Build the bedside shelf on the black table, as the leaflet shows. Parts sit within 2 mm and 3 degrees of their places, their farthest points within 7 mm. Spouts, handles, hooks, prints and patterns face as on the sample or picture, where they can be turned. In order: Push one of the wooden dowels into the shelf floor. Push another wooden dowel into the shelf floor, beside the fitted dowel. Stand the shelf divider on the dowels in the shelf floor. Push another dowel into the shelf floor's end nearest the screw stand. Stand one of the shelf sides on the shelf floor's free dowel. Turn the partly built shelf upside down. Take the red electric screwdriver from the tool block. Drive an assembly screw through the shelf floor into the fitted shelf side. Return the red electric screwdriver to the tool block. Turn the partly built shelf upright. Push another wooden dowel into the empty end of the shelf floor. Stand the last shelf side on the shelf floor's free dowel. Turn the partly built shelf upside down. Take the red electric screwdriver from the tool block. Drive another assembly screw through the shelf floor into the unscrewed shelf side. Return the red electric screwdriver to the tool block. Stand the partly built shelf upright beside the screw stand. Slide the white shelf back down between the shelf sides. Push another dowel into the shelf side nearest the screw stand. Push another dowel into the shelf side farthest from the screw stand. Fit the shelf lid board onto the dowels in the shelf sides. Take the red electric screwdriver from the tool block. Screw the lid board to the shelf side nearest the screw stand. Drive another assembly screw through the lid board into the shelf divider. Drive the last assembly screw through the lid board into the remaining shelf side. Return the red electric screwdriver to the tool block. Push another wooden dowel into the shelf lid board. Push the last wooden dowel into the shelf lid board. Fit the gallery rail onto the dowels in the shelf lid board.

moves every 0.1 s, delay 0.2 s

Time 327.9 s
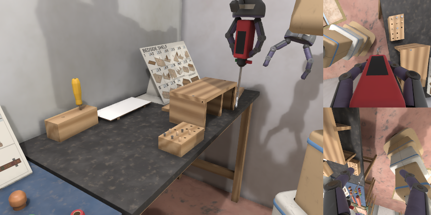C521 R599551457460588476576517437110t500436646i500563646e678471464 L570524440499600499431500573034t500527645i500476646e523432430

R478521482482513504500 L548478506501505500500e544481503
R488512488489508502500 L537483504e533490501
R494505493495504501500 L526487502500502499500e522494500
L513492501
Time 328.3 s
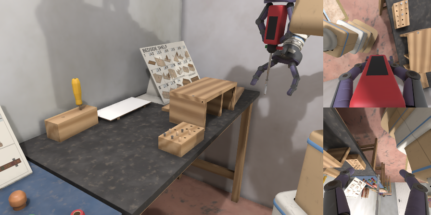C521 R590560450450578462563502422110t500436646i500563646e672483459 L588516442499600499436500577034t500527645i500476646e542425432

R499499498 L504496500500501499500
R500499498500500500500 L500498499
hold
hold
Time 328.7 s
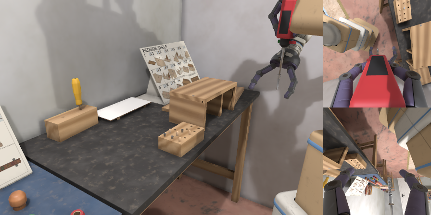C521 R589561449449577461561500421110t500436646i500563646e672484459 L593514443500600498437501578034t500527645i500476646e544424432

Lt500454474i500558450
L499498498
R500499499 L498499498
hold
L500498499
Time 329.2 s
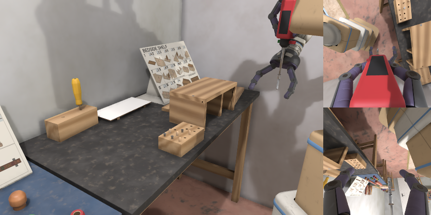C521 R589561449449577461561500421110t500436646i500563646e672484459 L593514443500600498437501578034t500527645i500477646e544424432

hold
hold
B501500500
B504499502
B508497504
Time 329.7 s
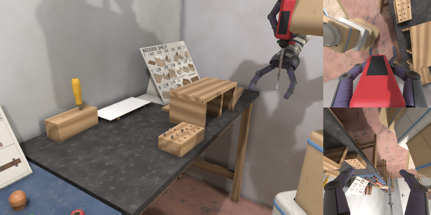C521 R588561449449577461561500421110t500436646i500563646e672484459 L592514443500600498437501578034t500527645i500477646e544424432

B513496505
B517495506
B522494508
B525493510
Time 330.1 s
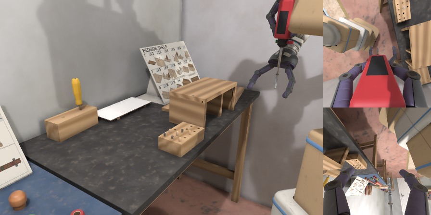C521 R588561452450577460562500421110t500436646i500563646e671484465 L592514447500600499436501577034t500527645i500477646e544424436

B530491512
B533490514
B536490515
B538489515
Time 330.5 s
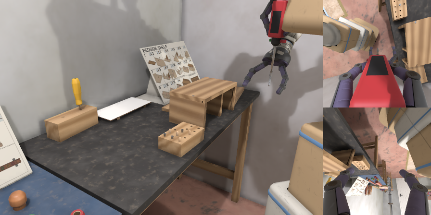C521 R586561463451577459564500423110t500436646i500563646e669484479 L591514458500600498434501575034t500527645i500477646e543424446

B541488516
B543488517
B545488518
B544488518
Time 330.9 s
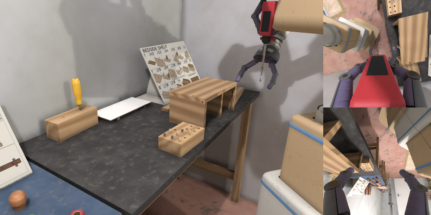C521 R584561478453577457568500426110t500436646i500563646e665484499 L588514473500600499431501572034t500527645i500477646e541424460

B546487519
B545487518
B546487518
B545487518
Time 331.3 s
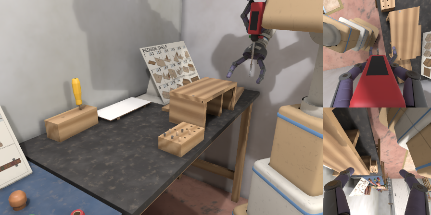C521 R580561496455577454572500430110t500436646i500563646e660484521 L584514491500600498427501568034t500527645i500477646e537424475

B542488517
B540489516
B538489515
B535490514
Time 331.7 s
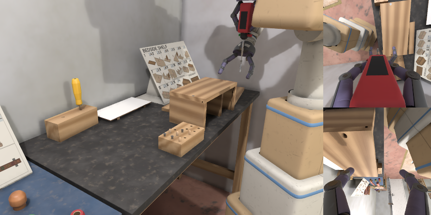C521 R575561513458577452575500434110t500436646i500563646e654484541 L580514508500600498423501564034t500527645i500477646e534424490

B533491513
B529492511
B525493510
B521494509
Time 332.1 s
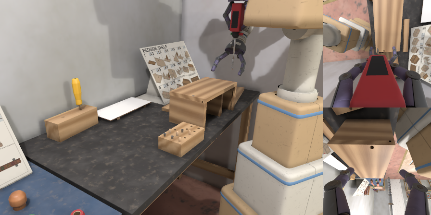C521 R570561526460577450578500437110t500436646i500563646e649484557 L575514522500600498421501561034t500527645i500477646e530424501

B517495507
B512496505
B508497503
hold
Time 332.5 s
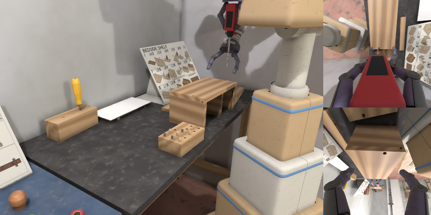C521 R567561534461577449579500439110t500436646i500563646e645484565 L572514530500600498419501559034t500527645i500477646e529424506

hold
hold
hold
hold
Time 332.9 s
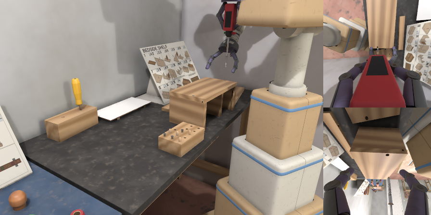C521 R567561535461577449579500439110t500436646i500563646e645484566 L572514530500600498419501559034t500527645i500477646e528424507

hold
hold
hold
R503499501 L502501500
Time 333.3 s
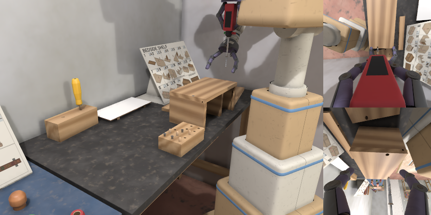C521 R567561535461577449579500439110t500436646i500563646e645484566 L572514531500600498419501559034t500527645i500477646e528424507

R506500503 L504505501
R507501505 L505508502
R507501505 L505507503
R506501504 L504505502
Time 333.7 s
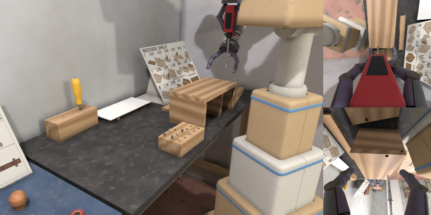C521 R569561536461577449579500439110t500436646i500563646e646484567 L573517531500600498419501559034t500527645i500477646e530426509

R504500501 L503503500
R502499499 L501500499
hold
hold
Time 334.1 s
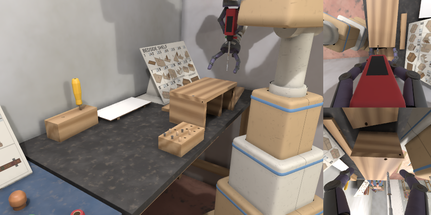C521 R570562538461577449579500439110t500436646i500563646e648484568 L575519532500600498419501559034t500527645i500477646e531427510

hold
R500501498 L500499499
R499504497 L501501499
R498509496 L501505498
R497512495 L500507498
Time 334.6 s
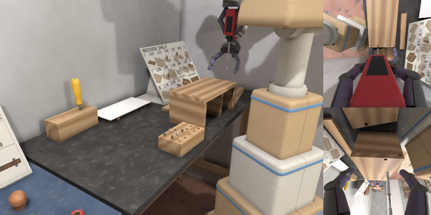C521 R570563537461577449579500439110t500436646i500563646e647485567 L575520532500600498419501559034t500527645i500477646e531428510

R497514495 L500508498
R497514495 L500509499
R499512496 L501508499
R500508497 L501505498
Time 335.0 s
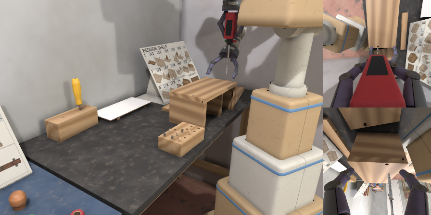C521 R568569536461577449579500439110t500436646i500563646e644488564 L574524532500600498419501559034t500527645i500477646e531431511

L501501498
hold
L500498499
Rt500501500
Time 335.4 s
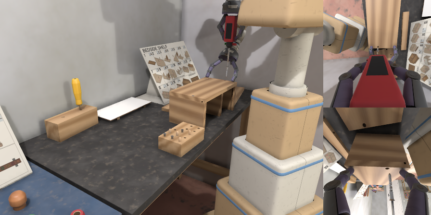C521 R568571536461577449579500439111t500435646i500562646e643489563 L575526532500600498419501559034t500527645i500477646e531432512

hold
R502502498i500501501
Rt500502501
hold
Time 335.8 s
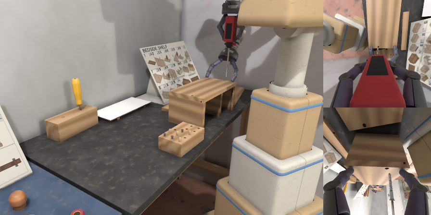C521 R568571536461576449579500439110t500436646i500562646e643489563 L574526532500600498419501559034t500527645i500477646e531432512

Ri500502500
R502502498 Lt500455475i500558449
hold
Rt500502500
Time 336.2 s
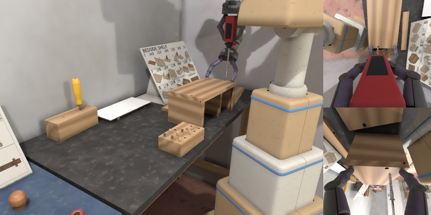C521 R568571536461576449579499439110t500436646i500562647e643489562 L574526532500600498419501559034t500527645i500477645e531432512

R503502498501500500500
hold
Rt500502500i500502499
Rt500502501
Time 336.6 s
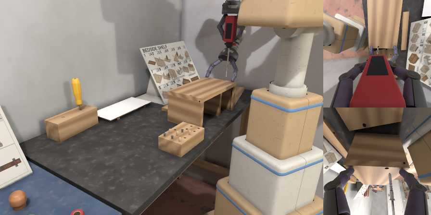C521 R568571536461577449579500439110t500436646i500563647e643489563 L574526532500600498419501559034t500527645i500477645e531432512

hold
Ri500502500
hold
L499498498
R502502498i500502500 L498498498
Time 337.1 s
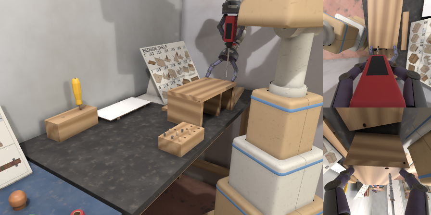C521 R568571536460577449579500439110t500436646i500563646e643489563 L574526532500600498419501559034t500527645i500477645e531432512

L497499497
Ri500502500 L497501497
Rt500502500 L497502497
L498502497
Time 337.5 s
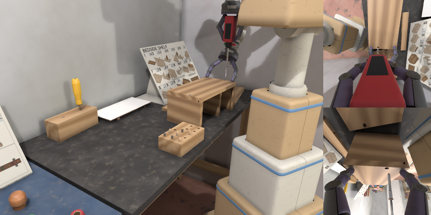C521 R568571536461577449579500439110t500436646i500563647e643489563 L573527532500600499419501559034t500527645i500477645e530432511

L499502498
L500503499
L501503499
L501503499
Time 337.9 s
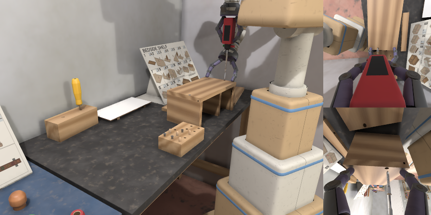C521 R568571536461577449579500439110t500437646i500563647e643489563 L573529531500600498419501559034t500527645i500477645e529434512

L500504498
Ri500501500 L500504498
L500505499
L501505499
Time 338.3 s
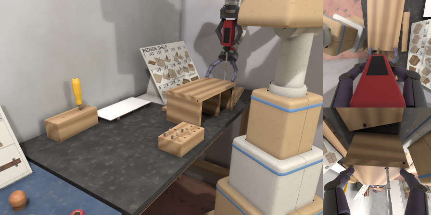C521 R568571536461577449579500439111t500436646i500563647e643489563 L573531531500600498419501559034t500527645i500477645e530436512

L501504499
L501503499
hold
L500500499
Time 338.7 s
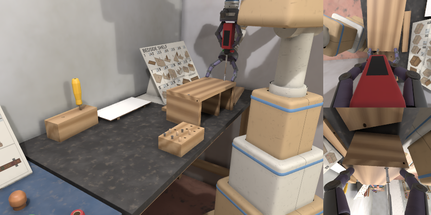C521 R568571536461577449579500439111t500436646i500563647e643489563 L573534531500600498419501559034t500527645i500477645e530438513

L500500499
R503504498 L501500498
R503506498 L501499498
R503508499
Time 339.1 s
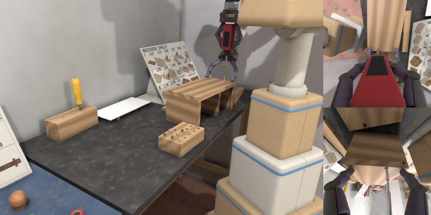C521 R568571536461576449579500439111t500437646i500564647e643489563 L573535531500600499419501559034t500527645i500477645e530438513

R504510499
R504512499i500499500
R505513499
hold
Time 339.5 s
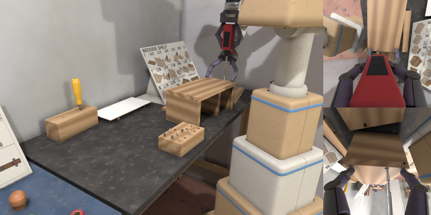C521 R567571536460576449579500438111t500438646i500565646e643489562 L573535531500600499419501559034t500527645i500477645e530438513

Rt500500501i500497501
R505513499
Ri500496502
L500499499500500499500
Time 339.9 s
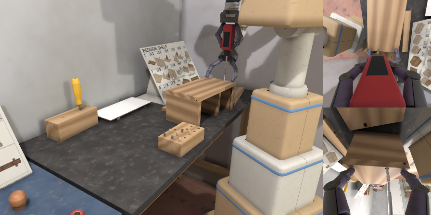C521 R567571536459575448579501439111t500438646i500565645e643489562 L573535531500600499419501559034t500527645i500477645e530438513

Rt500499501
Ri500495503
hold
Rt500498500i500494503
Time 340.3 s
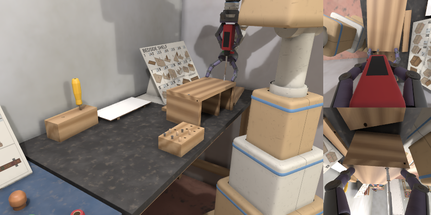C521 R567571536459575448579501439111t500438647i500565646e643489562 L573535531500600499419501559034t500528645i500477645e530438513

R505514498
Ri500494502 L499498500
Rt500503500i500491502 L499498501
Rt500511501i500482502
Rt500517501i500473502
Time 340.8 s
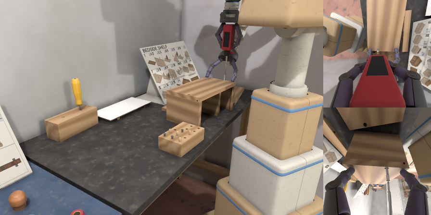C521 R568571536460575448579500439111t500437647i500564647e642489562 L573535532501600499419501559034t500527645i500477645e530438513

Rt500514502i500477503
Rt500510502i500482503
Rt500506501i500488502
Rt500504501i500490502 L499499500
Rt500503501i500492502 L498499500
Ri500493502
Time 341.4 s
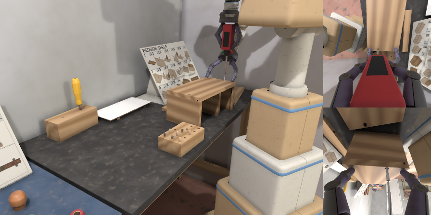C521 R568571536460575448580500439110t500438646i500564646e642489562 L573535532501600499419501559034t500527645i500477645e529438513

Rt500502501i500494502
Ri500495502
Rt500501501
Ri500496502
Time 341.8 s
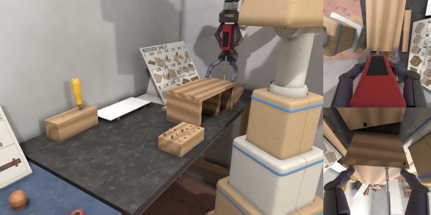C521 R568571536460575448580500439111t500437646i500565645e642489562 L572535532501600499419502559034t500527645i500477645e529438513

L500502499
L500505499
L500507499
L499509499
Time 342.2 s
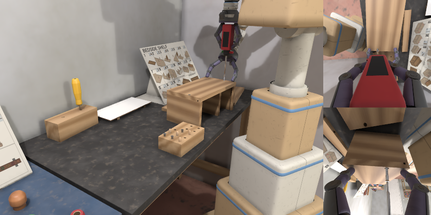C521 R568571536460575448580501439111t500438646i500565646e642489562 L572535532501600499419501559034t500527645i500477645e529439513

L499510498t500454472i500558454
L499511498
hold
Rt500501500
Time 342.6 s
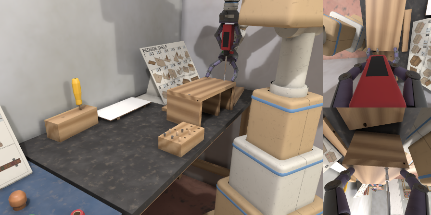C521 R568571536460575448580500439111t500437646i500564646e642489562 L572535532501600499419501559034t500527645i500476645e529439513

L499511498
Ri500497501
L500511498
hold
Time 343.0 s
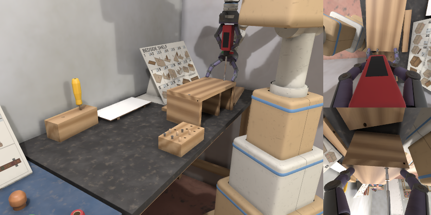C521 R568571536460575448580500439111t500437646i500564646e642489562 L572536532501600499419501558034t500527644i500476645e529439513

L500510498
L500511498
hold
L499510497
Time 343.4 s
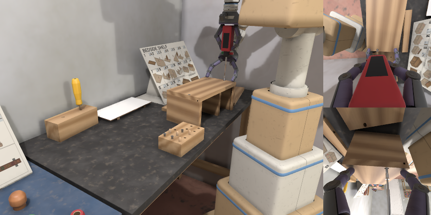C521 R568571536460575448579500439111t500437646i500564645e642489562 L572537532501600499419501558034t500527644i500476645e530440513

L499510498
L500511498
hold
hold
